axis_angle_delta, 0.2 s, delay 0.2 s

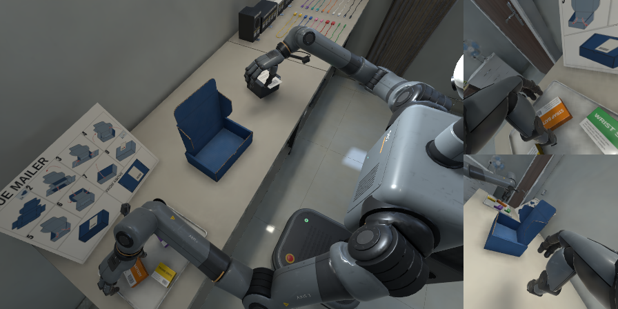R 581 -260 956, 20 31 -93, 53 76 37, 62, tips 17 8 124, 27 86 125, 6 87 125, -16 86 121. L 595 518 855, -1 0 -100, -32 -95 1, 82, tips 16 3 123, 28 -96 124, 6 -96 124, -17 -96 121. Base. Camera 270 418 1565, 31 -45 -84, -85 -52 -4

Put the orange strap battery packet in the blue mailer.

right position: 0.1 0.1 0.0; gripper: 6.3; thumb: 0.0 0.0 0.0; index: 0.0 0.0 0.0; middle: 0.0 -0.1 0.0; ring: 0.0 0.0 0.0
left position: -0.4 -0.2 -3.1; rotation: 0.00 0.02 1.00 0.7; gripper: 8.2; thumb: 0.0 0.0 0.0; index: 0.0 0.0 0.0; middle: 0.0 0.0 0.0; ring: 0.0 0.0 0.0
base: 0.0 0.0 0.0
